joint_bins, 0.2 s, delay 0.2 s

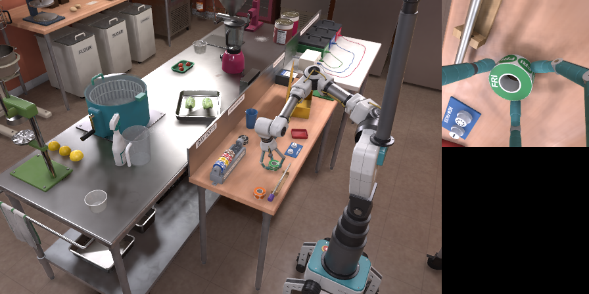R joints 107 28 -114 118 98 -84 85, 471 -108 23, -14 -25 -96, 99 0 -15, 56, tips 0 -37 199, 25 14 199, -33 19 200. Torso joints 277. Base. Camera -4 1309 1318, 38 -68 -63, -87 -49 1

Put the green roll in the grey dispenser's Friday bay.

131 129 130 129 131 126 128 57 128 128 128 128 128 128 128 128 128 128 128 128 128
